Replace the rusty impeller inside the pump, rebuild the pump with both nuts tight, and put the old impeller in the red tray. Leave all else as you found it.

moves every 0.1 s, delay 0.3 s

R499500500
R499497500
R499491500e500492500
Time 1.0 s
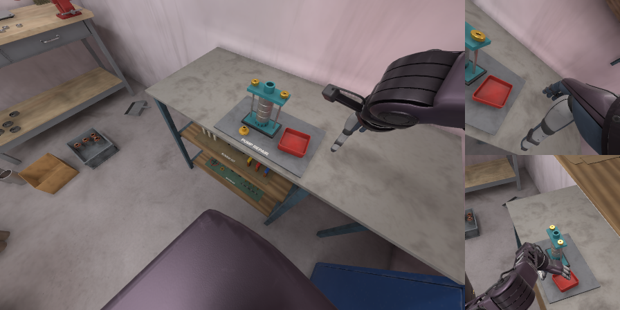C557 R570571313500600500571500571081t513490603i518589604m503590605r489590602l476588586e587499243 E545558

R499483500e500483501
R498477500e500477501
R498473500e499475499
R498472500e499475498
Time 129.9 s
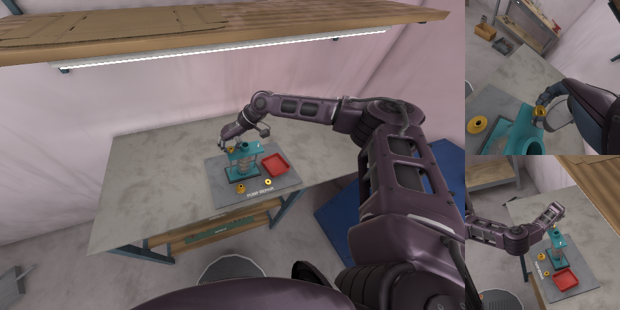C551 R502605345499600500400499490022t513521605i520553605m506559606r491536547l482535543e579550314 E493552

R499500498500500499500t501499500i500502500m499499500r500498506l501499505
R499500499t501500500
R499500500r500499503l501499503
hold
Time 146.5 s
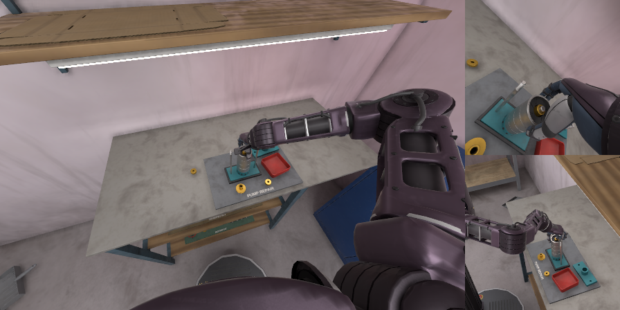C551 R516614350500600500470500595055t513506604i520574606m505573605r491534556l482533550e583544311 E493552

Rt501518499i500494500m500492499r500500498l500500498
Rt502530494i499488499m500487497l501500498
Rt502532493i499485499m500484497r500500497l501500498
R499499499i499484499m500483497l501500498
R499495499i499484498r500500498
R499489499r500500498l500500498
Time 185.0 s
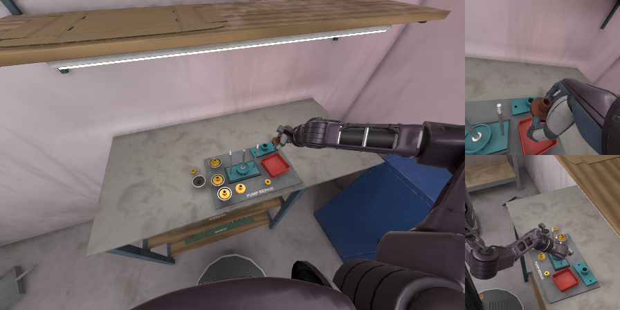C551 R547609356462592511529500596022t517516591i514562592m505538553r491536547l482535543e606546289 E493552

R499527499t500514495i502486495r500501499
R499527498t499510497i501490497
R499528499
R499528499
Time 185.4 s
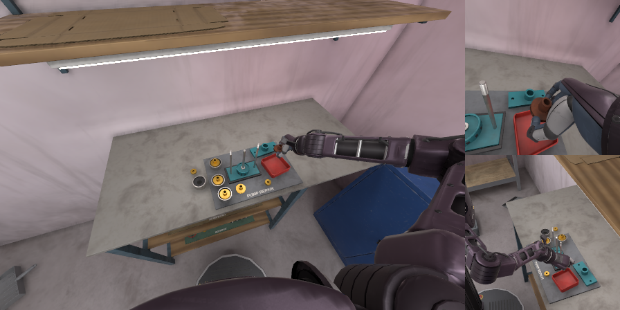C551 R550622356462592510526500597022t517516591i514562592m505538553r491536547l481535543e606551289 E493552

R499525499e494512506
R500519499e495508505
R499512500
R499506499t499511497
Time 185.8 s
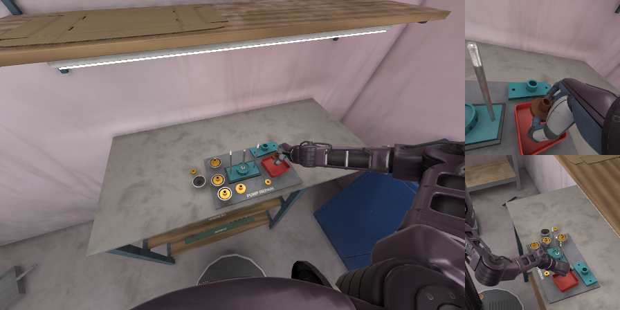C551 R550634356462592510526500597022t517515591i513563592m505538553r491537546l481535542e604558292 E493552

R499501499
hold
hold
hold
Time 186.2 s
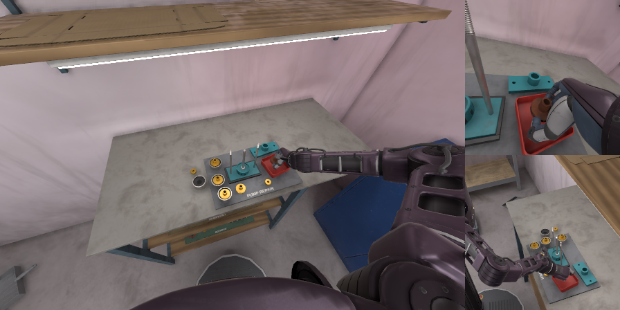C551 R550640356462592510526500597023t516515591i513563592m505538553r491537546l481535542e602560293 E493552

R500504500
R500511500
R500520499
R500525499
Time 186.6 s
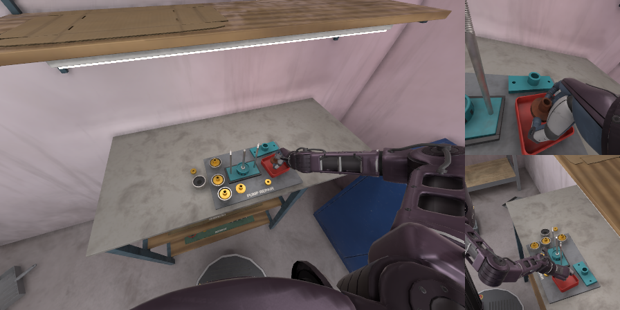C551 R550640356462592510526500597023t515515591i513563592m505538553r491537546l481535542e602560293 E493552

R500522500
R499514499
R499506499i502488496
hold
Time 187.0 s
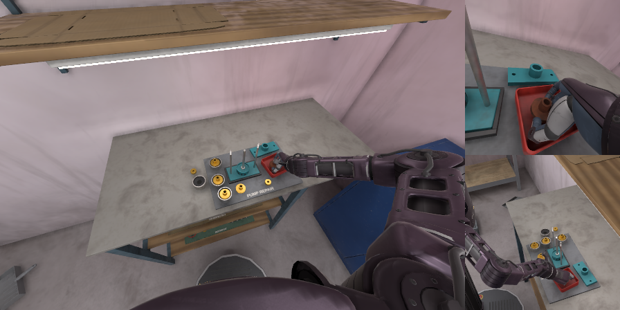C551 R551648356462592510526500597023t515515591i513563592m505538553r491537546l481535542e601565294 E493552

hold
Rt499511497
hold
Rt500506499i501494499
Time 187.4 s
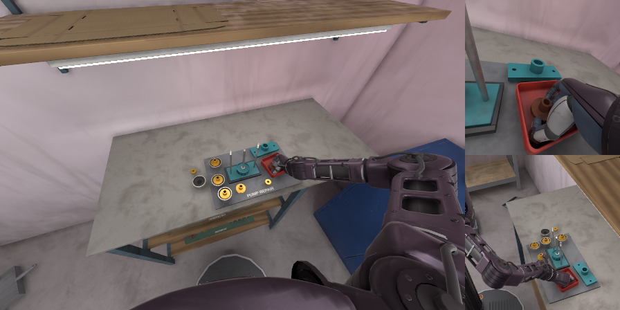C551 R551651357462592510526500597023t515515591i513563592m505538553r491537546l481535542e600568294 E493552

Rt501500500i500499500
Rt501498500i500502500
Rt499496500i499504500
Rt498496500i499504500
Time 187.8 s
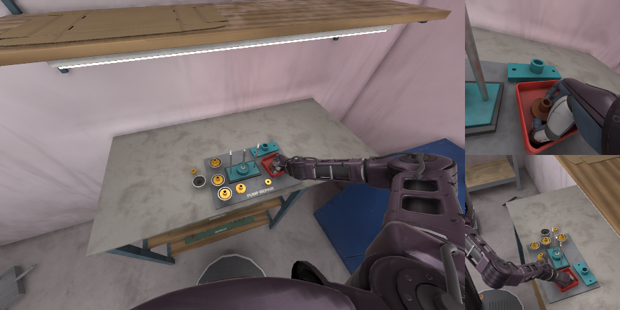C551 R551651357462592510526500597023t515515591i514563592m505538553r491537546l481535542e600568294 E493552

Rt498497500
R499497500i499503500
R499491500
R499480499t501500500i500501500m500500501r500499501l500500501
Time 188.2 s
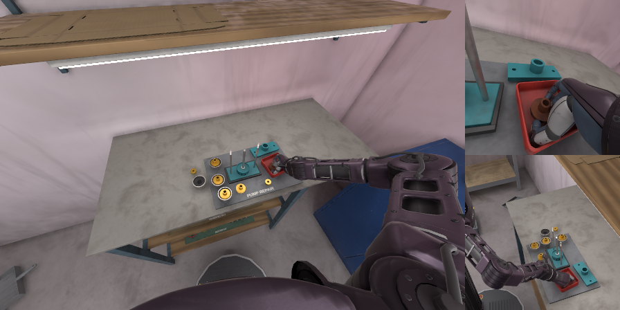C551 R551651357462592510526500597029t514511591i513567592m505538553r491537546l481535542e600568294 E493552

R499469499t501500500m500499505r500498503l500499503e508479497
R498467499t500500499m500498506r500498506l501498505e508479496
R499474499t499500500m500499506r500499503l501499503e506484496
R499484499m500500505r501498503l501498503e504490497
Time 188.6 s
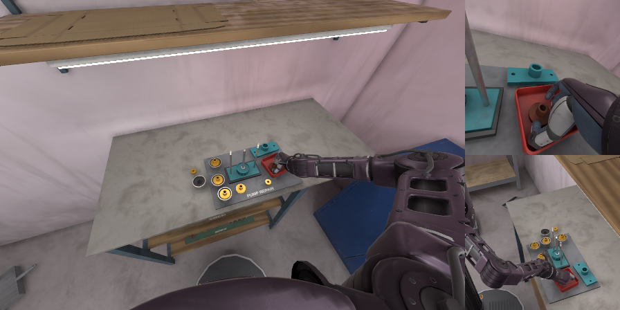C551 R551645356462592510526500597031t514510591i513569592m505538553r491536547l481535543e601566294 E493552

R499493500t499500500r500499503l501499502
Ri500499500r500499503l501499502
hold
Rm500500501r500500502l500500501
